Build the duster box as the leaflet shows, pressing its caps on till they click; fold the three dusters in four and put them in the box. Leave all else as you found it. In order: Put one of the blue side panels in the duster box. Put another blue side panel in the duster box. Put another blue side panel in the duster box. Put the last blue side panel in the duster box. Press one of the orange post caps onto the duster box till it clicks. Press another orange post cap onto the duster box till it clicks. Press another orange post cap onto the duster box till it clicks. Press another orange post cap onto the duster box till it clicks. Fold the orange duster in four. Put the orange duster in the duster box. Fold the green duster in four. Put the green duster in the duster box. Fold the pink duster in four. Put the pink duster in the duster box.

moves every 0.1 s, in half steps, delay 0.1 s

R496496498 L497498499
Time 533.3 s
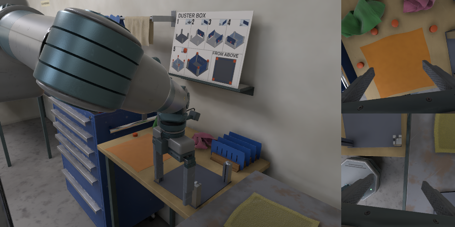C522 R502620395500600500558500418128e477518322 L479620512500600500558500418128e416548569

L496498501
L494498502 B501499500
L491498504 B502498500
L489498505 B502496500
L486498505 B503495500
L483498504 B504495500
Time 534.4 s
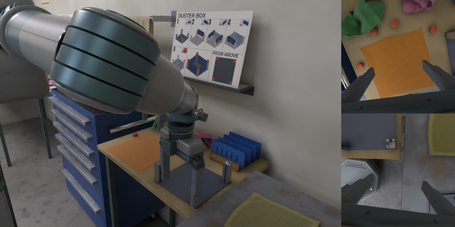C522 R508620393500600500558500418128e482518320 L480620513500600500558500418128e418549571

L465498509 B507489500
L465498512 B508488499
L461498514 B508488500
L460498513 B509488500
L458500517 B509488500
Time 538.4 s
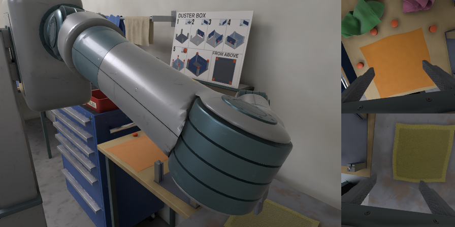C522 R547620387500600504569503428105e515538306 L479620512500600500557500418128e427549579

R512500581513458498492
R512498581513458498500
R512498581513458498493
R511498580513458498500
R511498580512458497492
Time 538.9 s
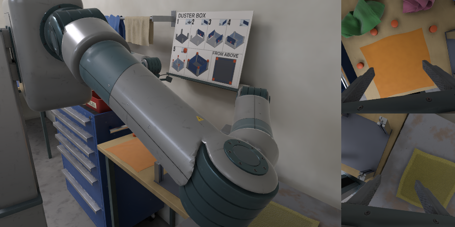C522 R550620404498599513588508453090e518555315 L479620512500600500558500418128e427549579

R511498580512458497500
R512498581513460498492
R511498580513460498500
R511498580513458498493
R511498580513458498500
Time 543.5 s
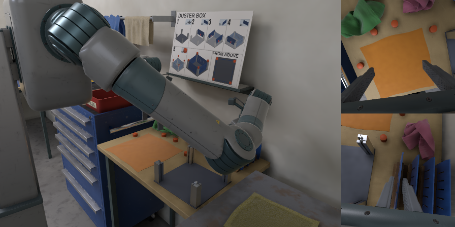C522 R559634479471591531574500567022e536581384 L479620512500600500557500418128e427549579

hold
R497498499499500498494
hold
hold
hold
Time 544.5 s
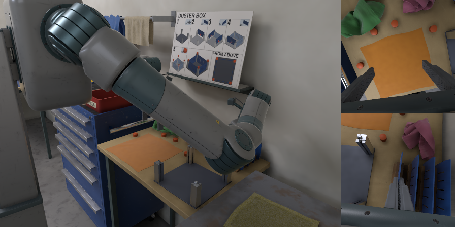C522 R559635479472591531574500567002e536581384 L479620512500600500557500418128e427549579

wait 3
R497494499
R497488499
R497476499
R496464498
R496454498
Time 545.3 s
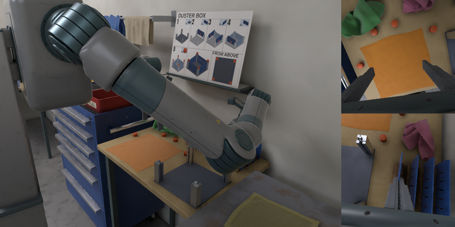C522 R559633479472591531574500567002e536580384 L479620512500600500558500418128e427549579

R494444495
R490434492
R485426486501500502500
R476428480
R465432473
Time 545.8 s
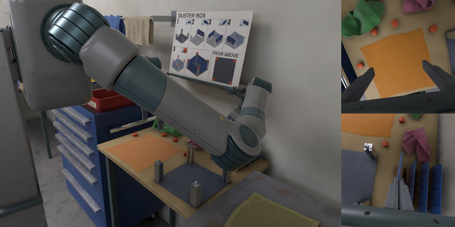C522 R558622478472591531574500567002e539577382 L479620512500600500557500418128e427549579

R450444466500498500500
R439458457500496500500
R427474450498494501500
R424486450499494503500e482512452
R430496454499494503500e479514456
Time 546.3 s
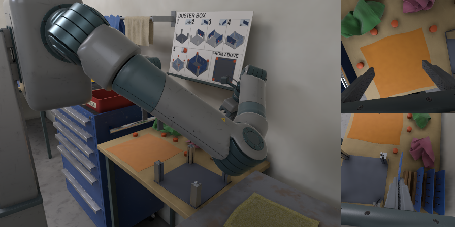C522 R548612471472591531573499568002e539575373 L479620512500600500557500418128e427549579

R441504463501494502500
R460510474
R475514485
R488512493
R493510497
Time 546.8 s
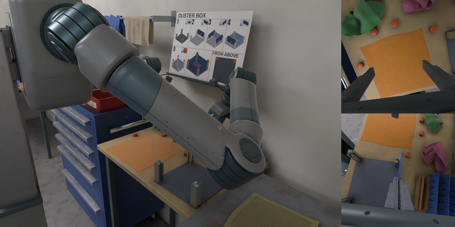C522 R537613463470591530571500570002e535578365 L479620512500600500558500418128e427549579

hold
hold
hold
hold
R497500499
R498502501
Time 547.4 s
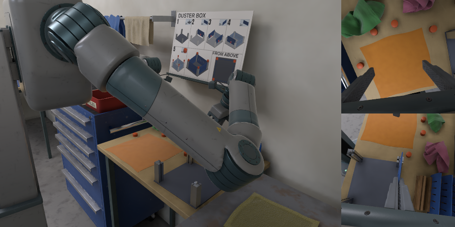C522 R537614463470591530571500570002e534578365 L479620512500600500557500418128e427549579

R498506501
R498510501
R497514499
R497516499
R497518499
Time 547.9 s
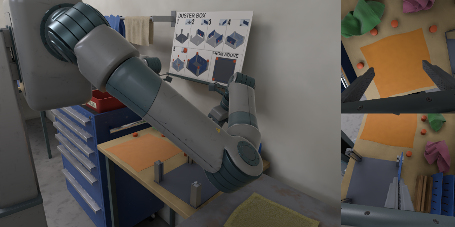C522 R537617463470591530571500570002e534579365 L479620512500600500557500418128e427549579

R497520499
R497526499
R497530499
R497532499
R500534500
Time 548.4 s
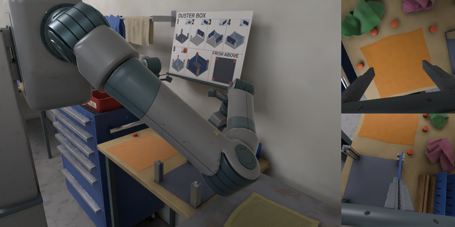C522 R537622463470591530571500570002e532581364 L479620512500600500557500418128e427549579

R500534500
R497534499
R497534499499500498500
R497534499
R497530499
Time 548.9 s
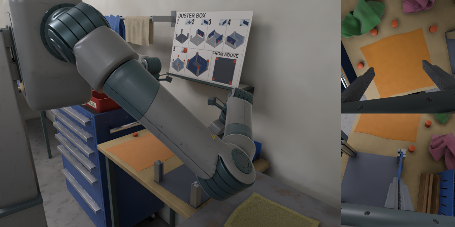C522 R537630463470591530571500570002e530583364 L479620512500600500557500418128e427549579

R497526499
R499520498
R499516498
hold
R497506499
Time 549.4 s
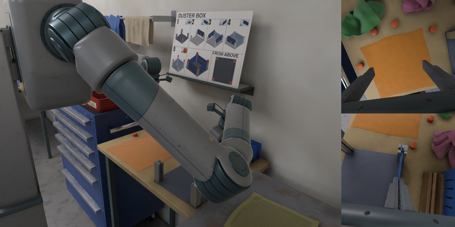C522 R537635463470591530571500570002e529585364 L479620512500600500557500418128e427549579

hold
hold
R497500499500500500510
R497500499500500500504
R498500501500500500507
hold
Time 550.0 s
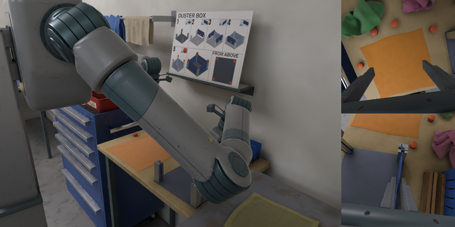C522 R537636463471591530571500570003e528585363 L479620512500600500557500418128e427549579

R497498499500500500508
R499496498
R499492498500500500503
R504482495
R509470492
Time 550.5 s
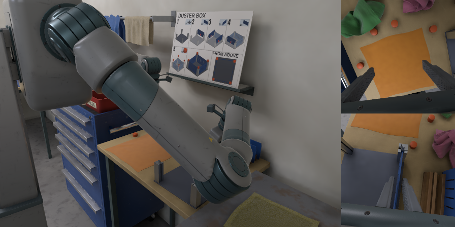C522 R537636463470591530571500570022e528585363 L479620512500600500557500418128e427549579

R518456490
R525448495
R541452511
R558462531
R572474548
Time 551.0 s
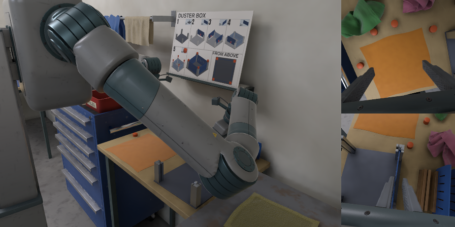C522 R542628462471591530571500570022e532581364 L479620512500600500557500418128e427549579

R578482558500502500500
R581488561
R577494559499504498500
R573500557499506498500
R566504554501508497500
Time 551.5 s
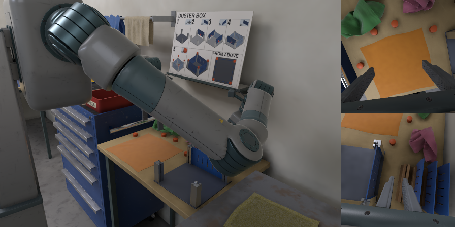C522 R558624474470591530572501570022e538577379 L479620513500600500558500418128e427549579

R552512547
R536518538
R515526529
R501532519
R490536514500502500500
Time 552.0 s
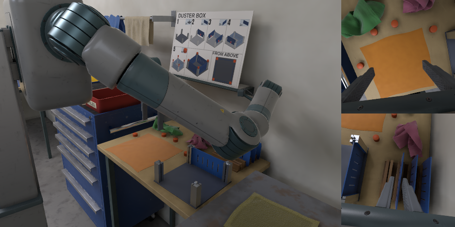C522 R569627483471591531574500567022e540575391 L479620512500600500557500418128e427549579

R488534511
R490526510
R490518507
hold
hold
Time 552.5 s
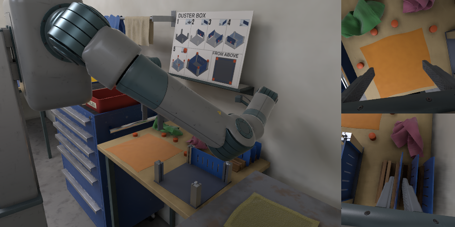C522 R567634486471591531574500567022e539577394 L479620512500600500557500418128e427549579

hold
R499498498500500500497
hold
R498498501500500500491
hold
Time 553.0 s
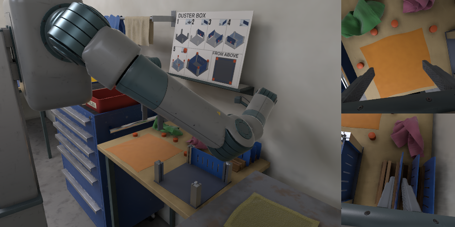C522 R567635486471591531574500567019e538578394 L479620512500600500558500418128e427549579

R497496499501500497496
hold
hold
R497498499500500500500
R497498499
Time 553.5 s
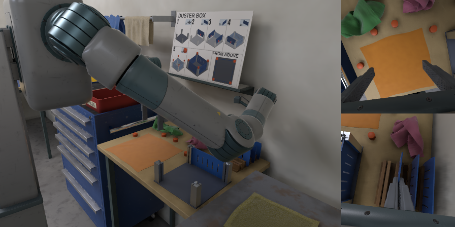C522 R567635486472591531574499567003e538578393 L479620513500600500558500418128e427549579

R497498499500500500495
hold
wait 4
R497492499
R497488499
R497476499
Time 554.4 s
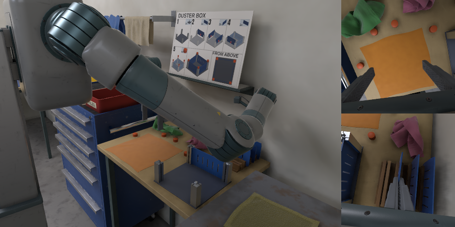C522 R567635486472591532574499567002e538578393 L479620512500600500558500418128e427549579

R499466498
R496454498
R495446496
R493438493
R489432491
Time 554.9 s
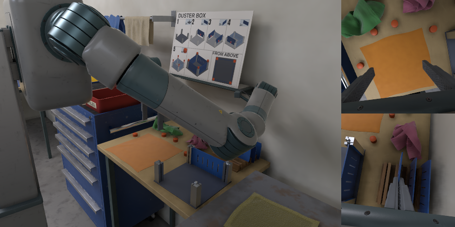C522 R567628486473591532574499567002e540576393 L479620512500600500557500418128e427549579

R481428484499498503500
R473428478499496503500
R461438468500490500500
R448452460500484500500
R438470455500478500500
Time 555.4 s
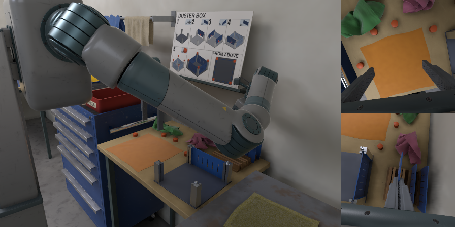C522 R563614482472591531573500568002e542572389 L479620512500600500557500418128e427549579

R434482453499474503500
R434490460499468503500
R437494468498464501500e501496487
R441496477500460500500e510484493
R444496482500458500500e513480501
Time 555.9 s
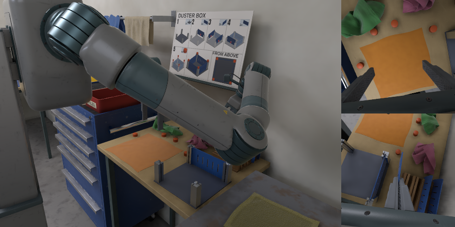C522 R550610474466591525559500581002e542573382 L479620512500600500558500418128e427549579

R445498484500456500500e515476507
R447498486498456501500e517472510
R447496486500456500500e521464510
R448498487500456500500e520466511
R449498486501458502500e516474516
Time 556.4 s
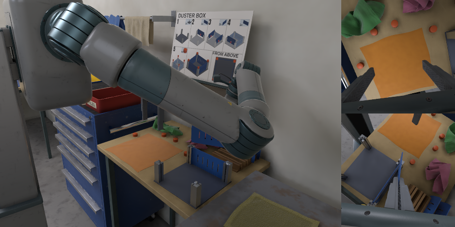C522 R539610471460591513531500595002e545567382 L479620512500600500557500418128e427549579

R449498486501456502500e514476520
R448498485498456501500e515474521
R449496486500456500500e513476525
R449498486500456500500e513476525
R449498486500456500500e514474527
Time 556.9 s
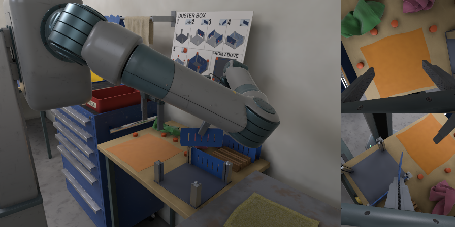C522 R529611468458591499499500600002e548561384 L479620512500600500557500418128e427549579

R451498485500458500500e510478529
R451498485500458500500e511476531
R452496487498456501500e511474534
R450498488498456501500e509478538
R452498487500456500500e509476538
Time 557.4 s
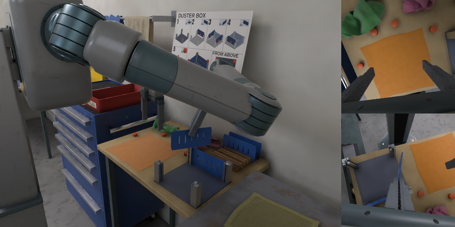C522 R519611465460591486468500595002e550556390 L479620512500600500557500418128e427549579

R452498487500456500500e509474538
R452498487500458500500e505478540
R455498487500460500500e505476540
R460504488500466500500e503480537
R470508491501472502500e503482529
